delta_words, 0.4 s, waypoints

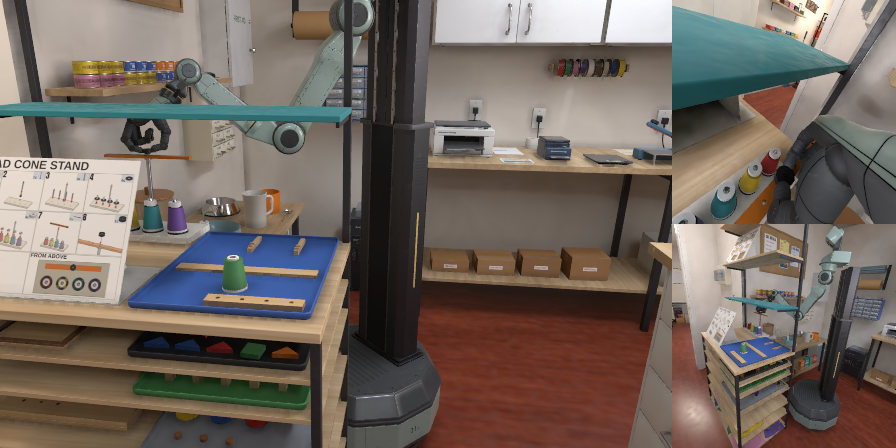R -527 248 1409, 6 96 -26, -97 0 -22, 9, tips 22 36 128, 24 76 130, 8 52 82, -13 49 73. Base. Camera 1327, 0 31 95, 100 0 0

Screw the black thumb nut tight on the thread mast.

R down 1 tipaway 1 cw 36 close 2t500501500i500497499m500501495r500501496 B500500500
